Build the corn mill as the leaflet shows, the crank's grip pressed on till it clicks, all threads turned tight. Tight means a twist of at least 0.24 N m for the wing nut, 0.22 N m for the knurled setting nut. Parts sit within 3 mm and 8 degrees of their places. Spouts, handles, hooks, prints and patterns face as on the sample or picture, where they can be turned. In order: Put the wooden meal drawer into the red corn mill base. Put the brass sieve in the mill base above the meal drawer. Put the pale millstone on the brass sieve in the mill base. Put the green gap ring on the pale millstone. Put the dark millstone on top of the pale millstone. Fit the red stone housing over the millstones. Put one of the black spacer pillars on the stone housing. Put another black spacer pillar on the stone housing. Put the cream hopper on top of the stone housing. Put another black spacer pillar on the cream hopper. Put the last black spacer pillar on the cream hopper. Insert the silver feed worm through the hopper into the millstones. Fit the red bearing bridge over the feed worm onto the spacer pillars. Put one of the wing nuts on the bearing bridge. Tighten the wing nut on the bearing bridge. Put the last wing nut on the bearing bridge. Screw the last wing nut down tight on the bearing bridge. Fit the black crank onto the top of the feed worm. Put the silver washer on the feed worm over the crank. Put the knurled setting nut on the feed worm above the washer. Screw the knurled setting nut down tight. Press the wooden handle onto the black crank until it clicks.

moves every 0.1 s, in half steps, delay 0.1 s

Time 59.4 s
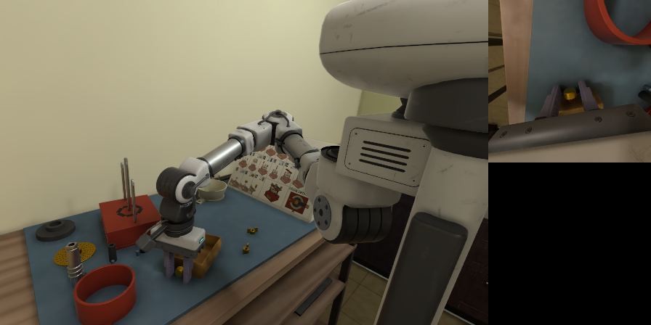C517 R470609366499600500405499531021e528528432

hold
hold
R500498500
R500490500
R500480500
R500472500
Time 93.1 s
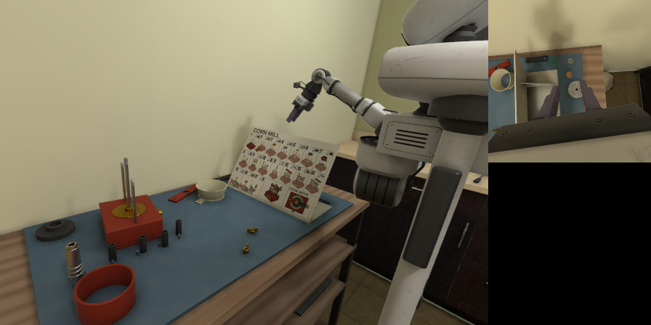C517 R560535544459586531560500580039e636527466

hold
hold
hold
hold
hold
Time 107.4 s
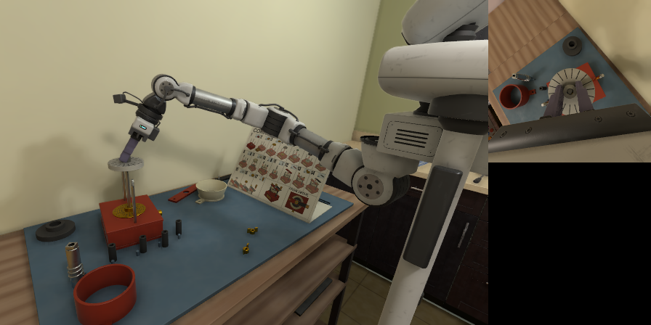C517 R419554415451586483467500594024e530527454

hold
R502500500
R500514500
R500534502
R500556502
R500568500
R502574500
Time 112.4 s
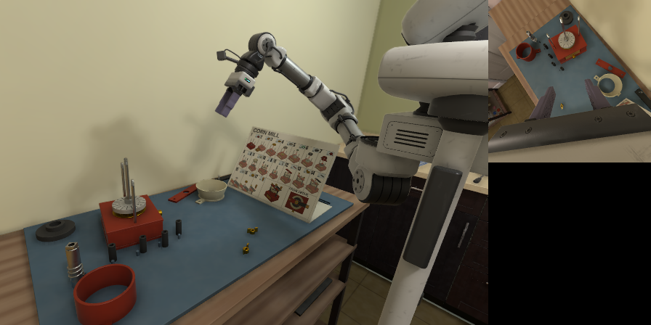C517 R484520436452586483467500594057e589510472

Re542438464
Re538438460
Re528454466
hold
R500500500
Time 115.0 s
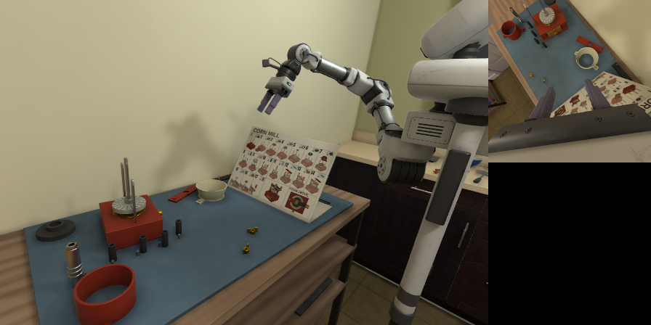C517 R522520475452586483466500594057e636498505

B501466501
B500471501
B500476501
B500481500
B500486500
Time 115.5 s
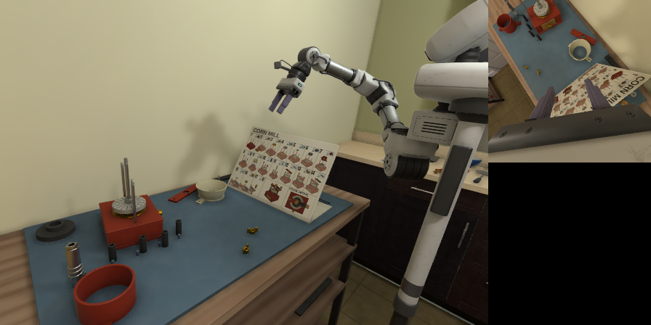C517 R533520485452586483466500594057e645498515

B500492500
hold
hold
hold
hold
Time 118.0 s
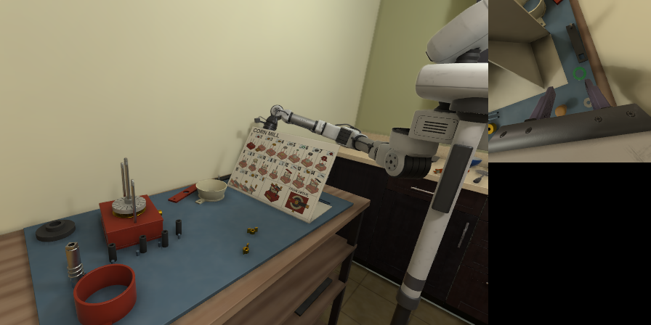C517 R520585551460586469438499579057e622553532

R446566488
R460540488
R474524490
R488510496
R494504498
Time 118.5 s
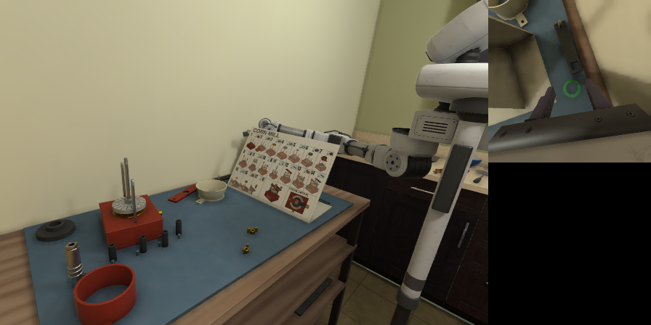C517 R509598549460586470439499579057e615557530

hold
hold
hold
R502514500
R502528500
R502544500
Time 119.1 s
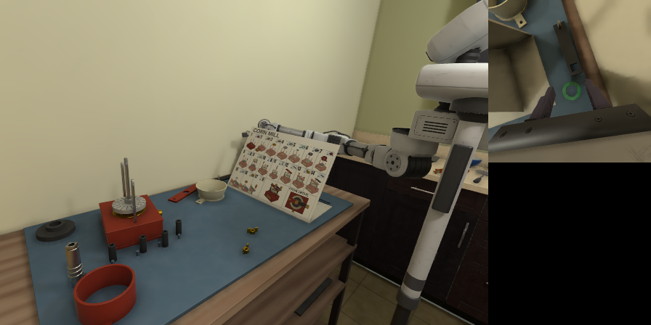C517 R509600549459586470439498579057e615558530

R500544500
R500536500
R500522498
hold
R500502500
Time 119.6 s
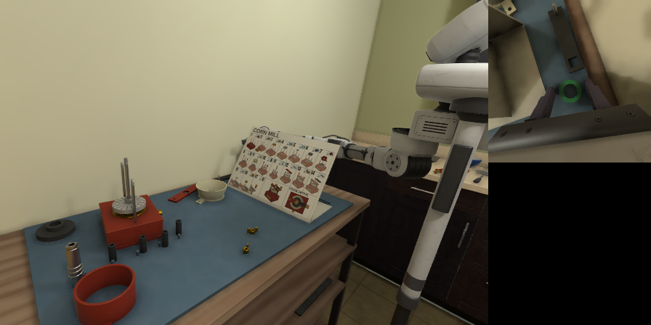C517 R509609549459586470439498579057e615562529

hold
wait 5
R498500498
hold
hold
hold
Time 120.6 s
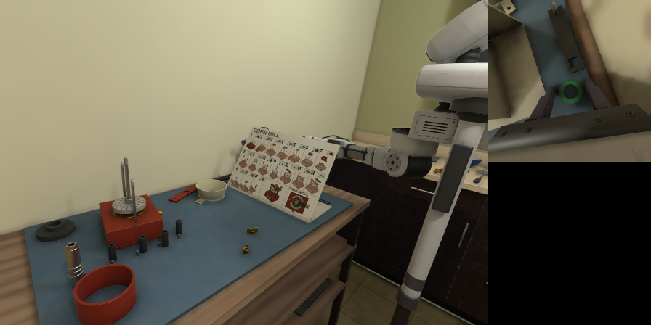C517 R508609549459586470439498579057e615562529

R500500502498500500497
R500500502498500500496
R500500500
hold
hold
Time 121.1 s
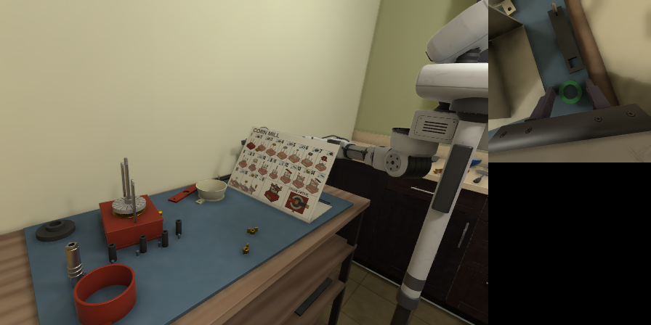C517 R508608549459586470439499579053e614562529

R500500500500500500497
hold
R500500500500500500497
hold
R500500500500500500497
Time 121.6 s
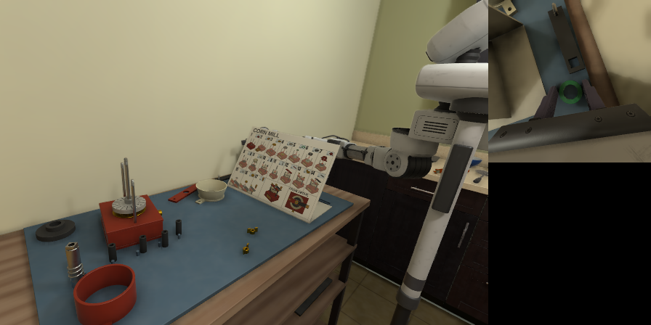C517 R508608549459586470439499579047e614562529

hold
R500500500500500500497
hold
R500500500500500500497
hold
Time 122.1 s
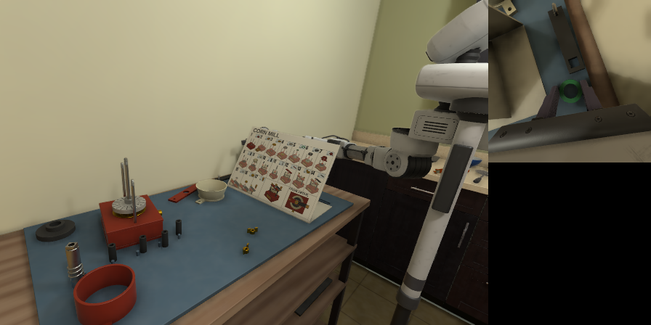C517 R508609549459586470439499579041e614562529

hold
R500498500
R500490500
R500480500502500500500
R500472498
R500470500
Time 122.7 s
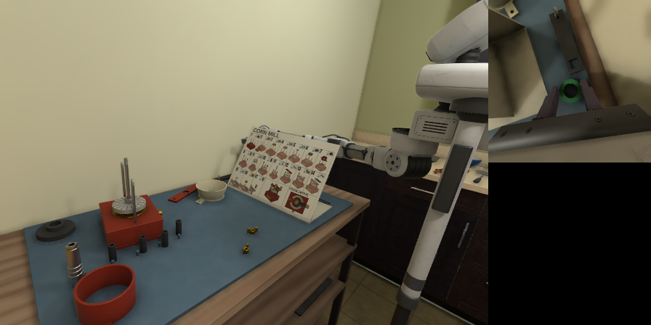C517 R508605549459586470439498579040e615560529

R500478500
hold
hold
hold
R508490502
R516478506
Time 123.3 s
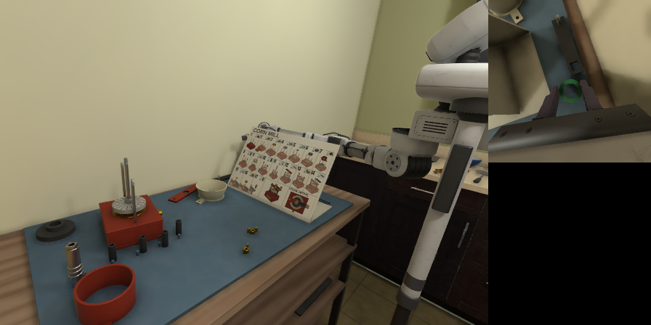C517 R509602549459586470439498579040e615559530

R530460512
R540446514
R552422512
R558402504
R556388492
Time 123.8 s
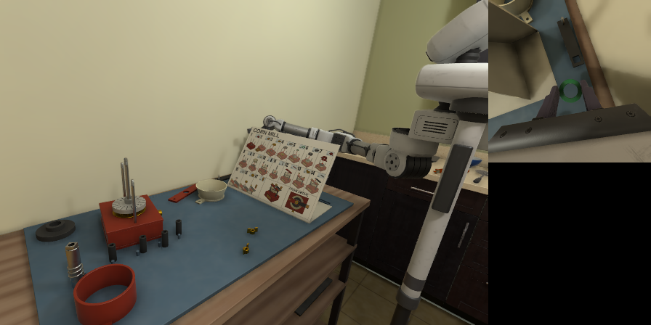C517 R518589551459586470439498579040e625552532

R552382482
R546378474
R544378470
R542380468498502500500
R542380466498504500500
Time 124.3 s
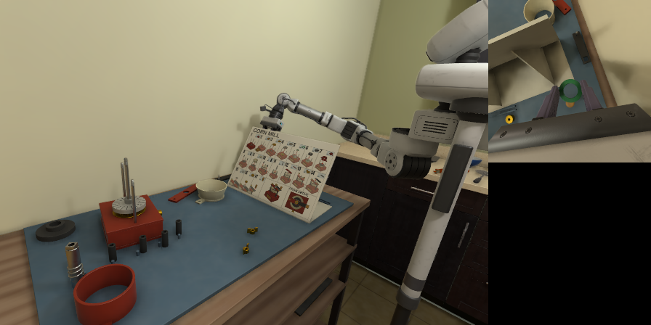C517 R530559546459586471439498579040e635538533

R538382460500508500500
R532386446500514498500
R520402424500518498500
R506420404498520500500
R492442388498520500500
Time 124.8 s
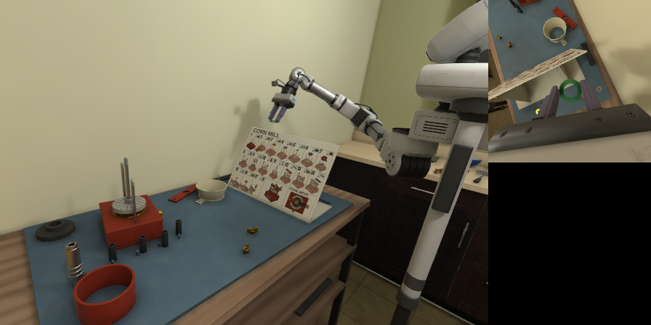C517 R538531532457587475448499585040e642523529

R484456380500520500500
R480466378500518500500e494460484
R480470380500518500500e478476490
R482474396498514500500e468488494
R484480414498510500500e462498498
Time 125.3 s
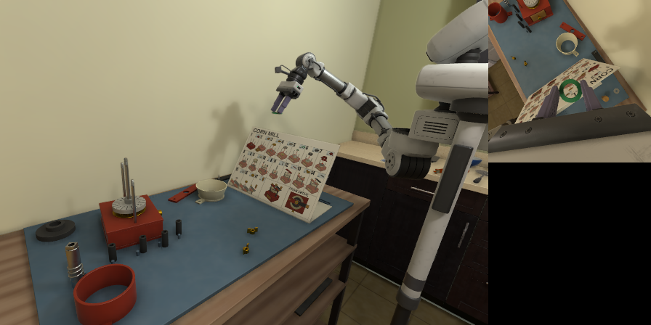C517 R535521502453586482463499593040e639514526

R488486438498508500500e468498498
R492490458
R496494478
hold
R500500500
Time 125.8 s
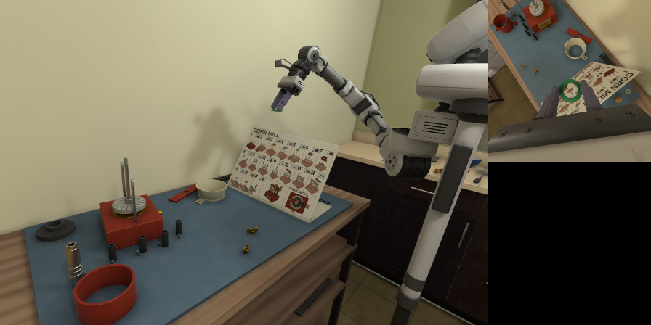C517 R533518489452586484467500594040e635513525

hold
hold
B500501500
B500503500
B500506500
B499509500
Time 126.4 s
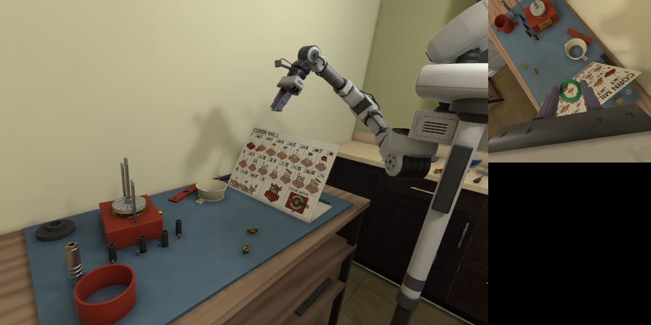C517 R532518489452586483467500594040e634513525

B499513500
B498516500
B498519500
B498521500
B498524500
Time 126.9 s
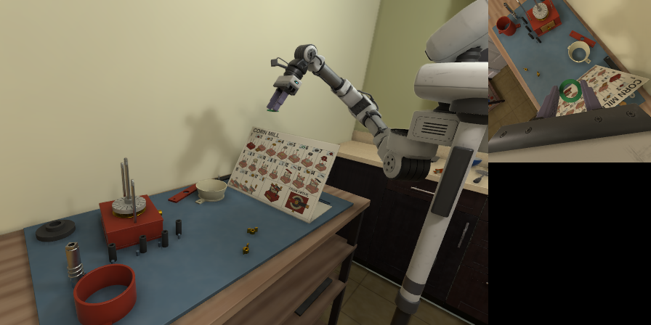C517 R527518482452586483467500594040e629513518

R500500500 B498527500
B498531500
B498533500
B497535500
B496537500
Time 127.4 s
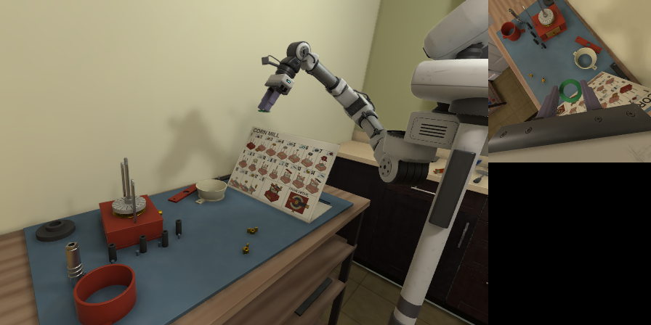C517 R517518471452586483467500594040e619513506

B496539500
B497541500
B497543500
B497545500
B496546500
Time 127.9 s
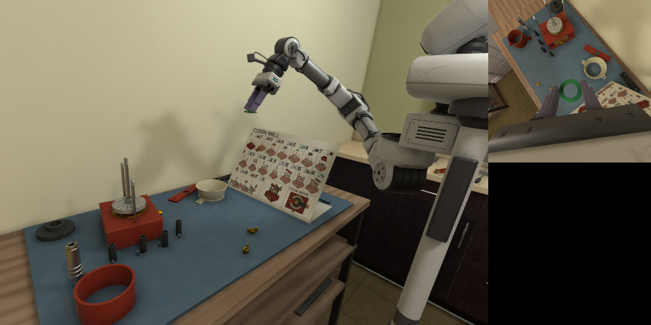C517 R503518455452586483467500594040e605513490

B496547500
B496548500
B496549499
B496549499
B496549500
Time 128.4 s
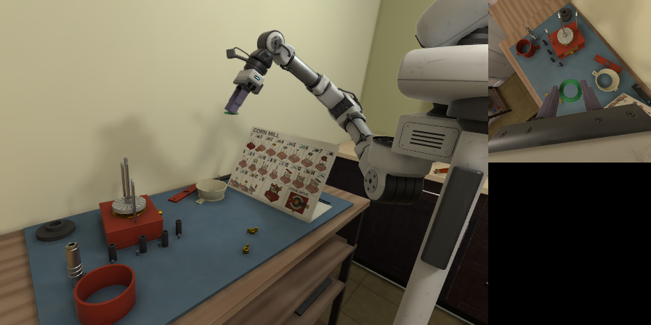C517 R488518436452586483467500594040e590513472

B496549500
B496549500
B496549500
B496548500
B496547500
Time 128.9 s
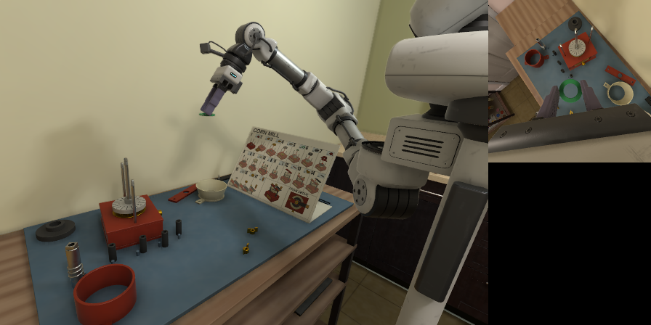C517 R472518417452586483467500594040e574513453

B496546500
B496545500
B496543500
B496541500
B497540500
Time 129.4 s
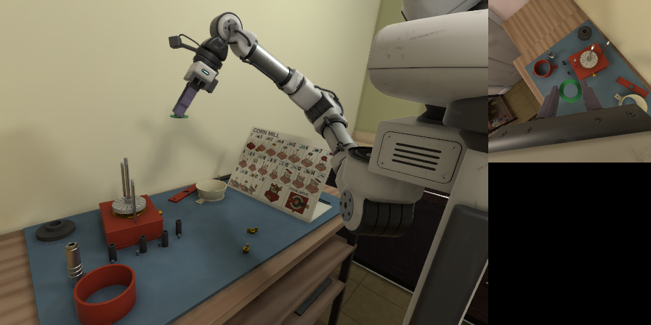C517 R458518400452586483467500594040e560513435

B497538500
B497536500
B497533500
B498531500
B498528500
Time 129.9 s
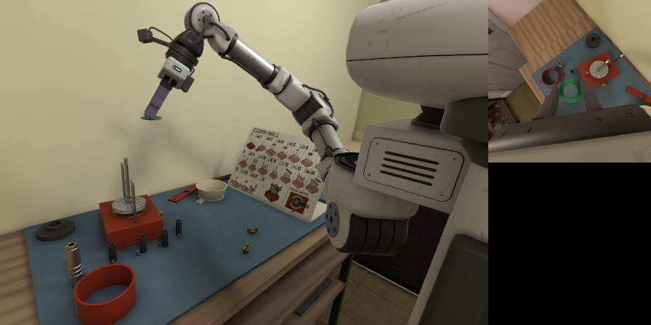C517 R446518386452586483467500594040e548513422

B498525500
B498522500
B498520500
B498517500
B499514500
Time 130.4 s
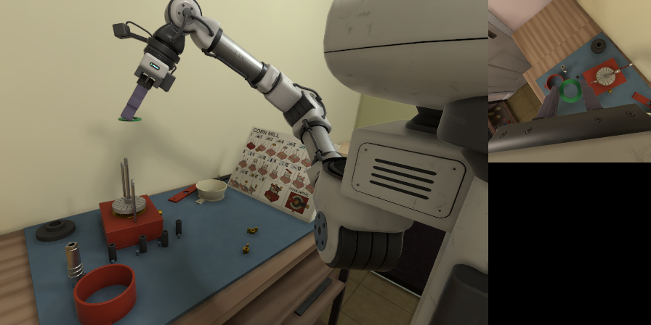C517 R439518378452586483467500594040e541513413

B499510500
B500507500
hold
hold
hold
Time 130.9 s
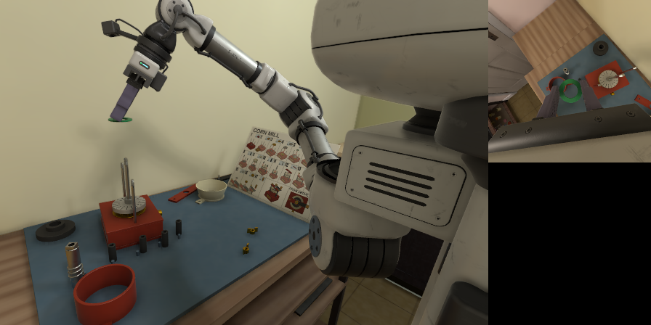C517 R437518375452586483467500594040e539513411

hold
hold
R498502502
R494510516
R486522532
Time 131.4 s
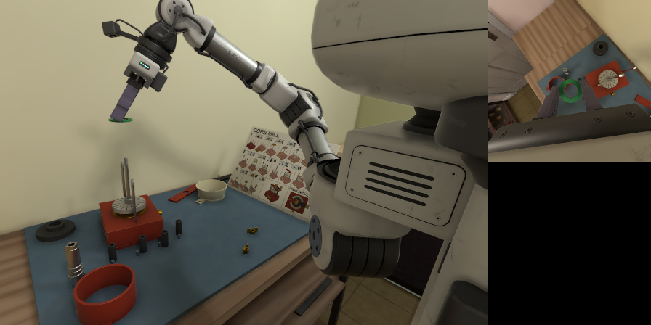C517 R437519376452586483467500594040e539514411

R478536550
R470546566
R464558582
R458566594
R456572600
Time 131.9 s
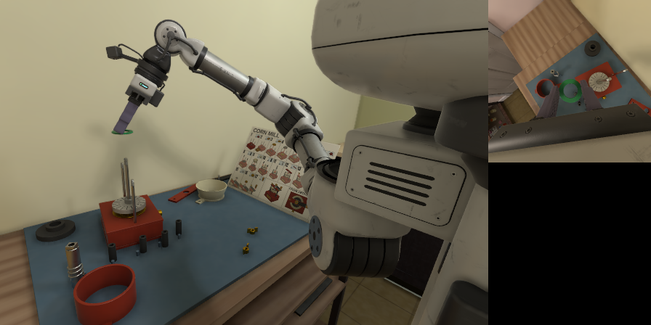C517 R429531394452586483467500594040e536522414

R456572598
R462566584
R470556566
R480544546
R488536528
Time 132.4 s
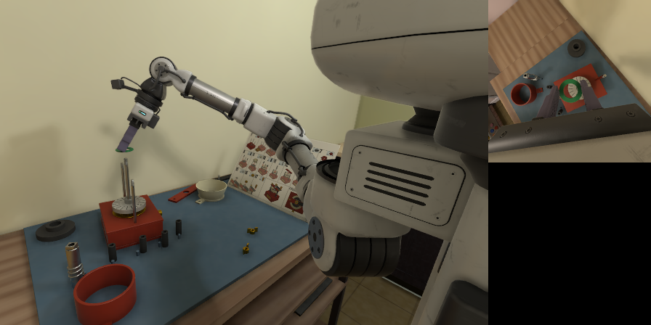C517 R420546413452586483467500594040e531531416

R494532512
R498532504
R500548500
R502568500
R500582500
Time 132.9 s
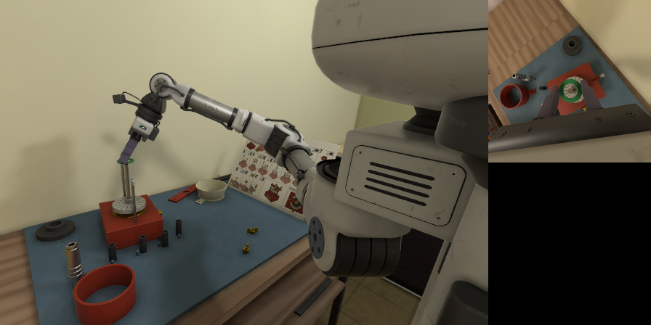C517 R419558415452586484467499594040e532537418

R500582502
R500584500
R500580500
R500566500
R502548500
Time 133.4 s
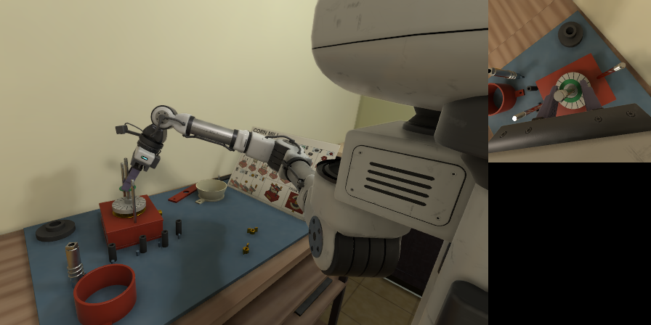C517 R419578415452586484467500594040e535548419

R500526500
R500512500
hold
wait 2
R502500500
R502504500502502500500
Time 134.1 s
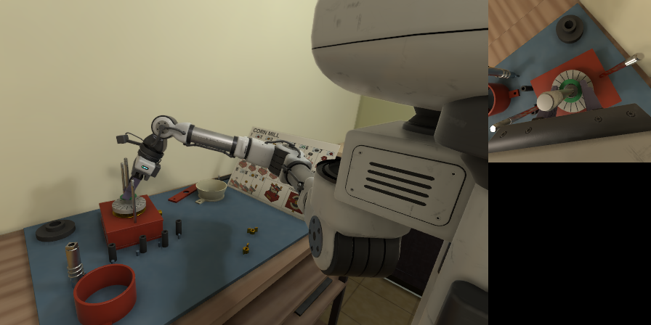C517 R419581415452586484467499594040e535550419

R500508500
R500510500
R500510500
R500510500
R500510500
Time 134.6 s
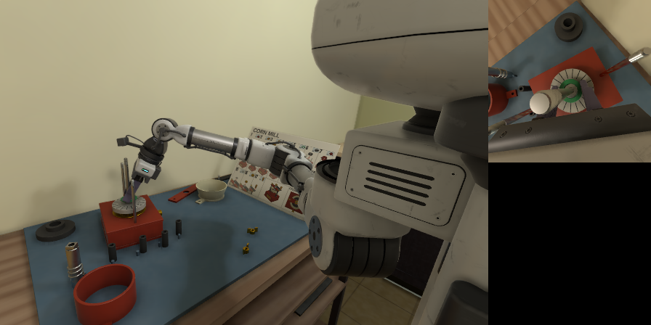C517 R419584415452586485468499595040e536550419

R500510500
R500510500
R500510500
R500508500
hold
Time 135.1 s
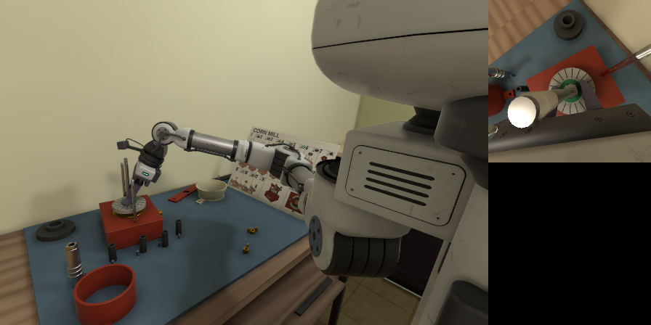C517 R419586415452586485468499595040e536552419

hold
hold
hold
R500502502
hold
hold
hold
R500502500500500500518
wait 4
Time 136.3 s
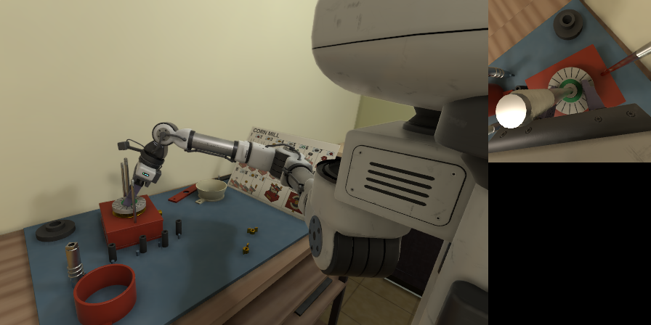C517 R419586415452586485468499595059e536552419

hold
R504490500
R514474504
R514448506500504500500
R502426506500508500500
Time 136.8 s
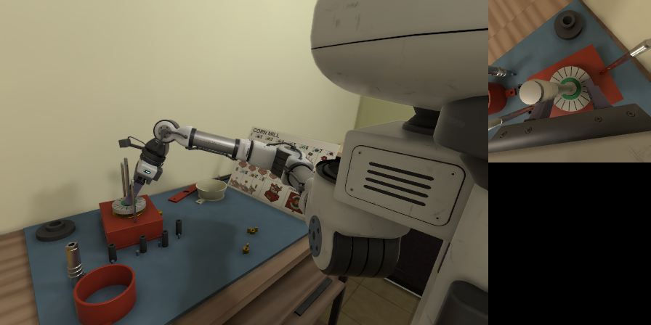C517 R421582416452586485469499595058e538549419

R472416500500520500500
R436418490500536500500
R408428482500548500500
R396440480500556500500
R394470482500560500500
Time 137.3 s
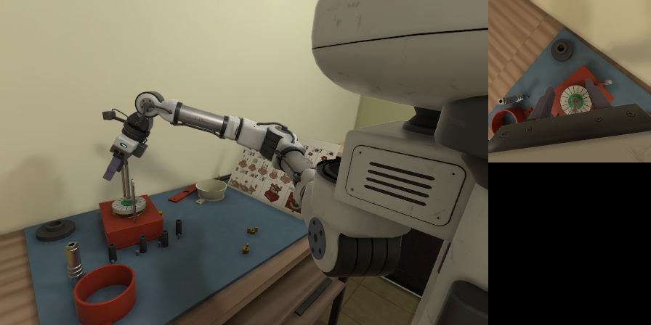C517 R405562413450586500500500600058e523533415

R398508484502562502500
R406546486502564502500e400492458
R418574488500564502500e406510458
R428592488500562500500e406526454
R434600490502560500500
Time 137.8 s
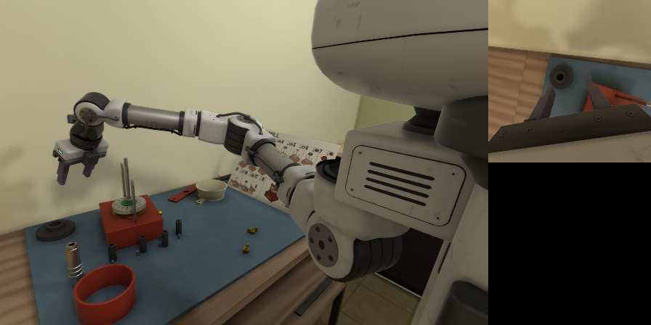C517 R383573409456586525551501586058e498531404

R442598490502554500500
R450588490502542500500
R460570492500530500500
R472550494500520500500
R482532498500512502500
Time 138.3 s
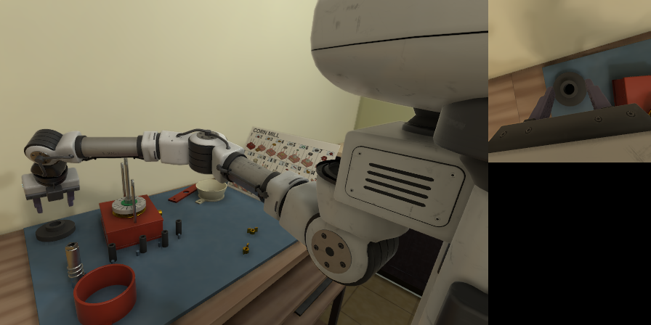C517 R371592407467586538577501564058e480540391

R492516500
R498506500500502500500
hold
hold
hold
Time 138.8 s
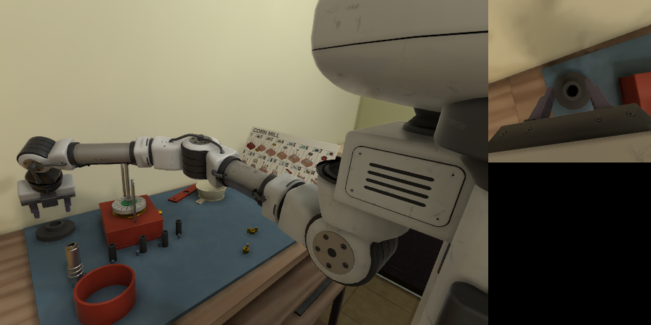C517 R370594407468586539579501562058e479541390

R500514500e502498502
R502528500
R502542500
R500546500
R500536500
R500522500
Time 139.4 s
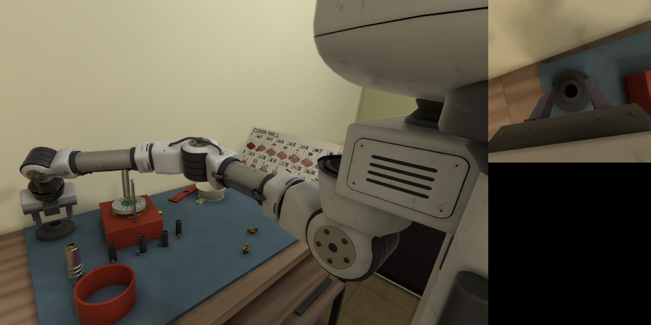C517 R370602407468586539579501562058e478544390

R500508500
hold
hold
R500500500500500500460
R500500500500500500460
R500500500500500500460
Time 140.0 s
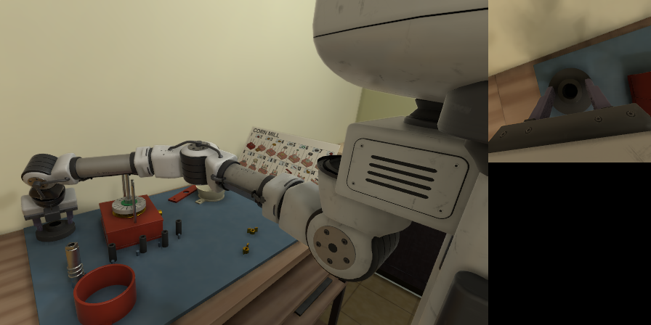C517 R370604407468586539579501562056e478545390

R500500500500500500460
R500500500500500500460
R500500500500500500490
R500494500500500500490
R500486500500500500490
R500474500
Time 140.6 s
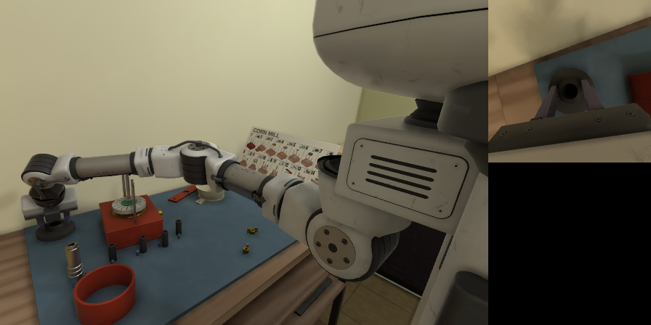C517 R370603407468586539579501562044e478545390

R500466500
R500468500
R500480500
hold
hold
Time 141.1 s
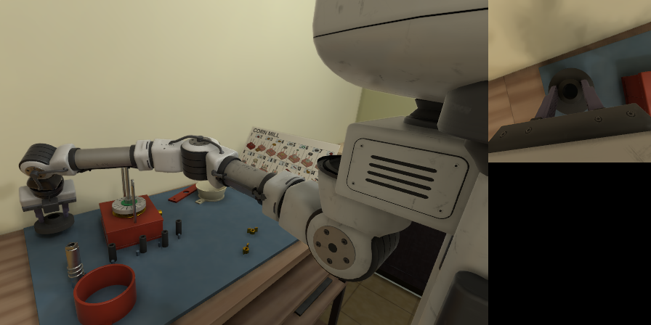C517 R370598407468586539579501562044e479542390

hold
R506480500500494500500
R514460502500488500500
R522434504500480500500
R526418504500472500500
R530400504500460500500
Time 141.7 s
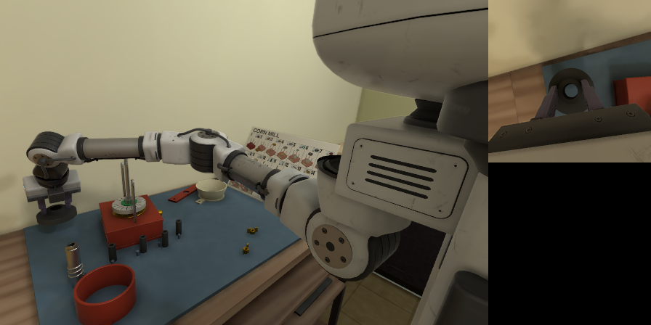C517 R374587407463586535570501572044e485536395

R534388504500450500500
R538382504500446500500
R540384504500444500500
R542388504500442500500
R550392506500440500500
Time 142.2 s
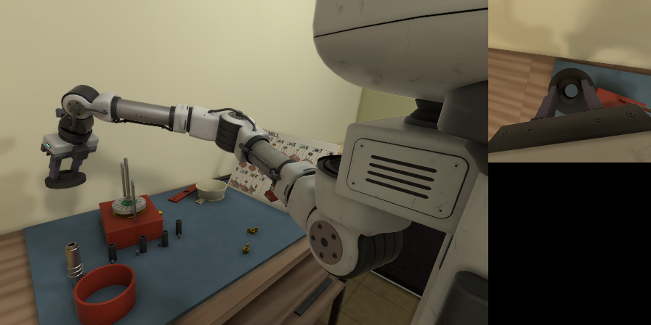C517 R383559408452586516531500595044e500526404

R564404508500440500500
R582418512500442500500
R600444518500446500500
R612468520498448500500
R606492522498458500500
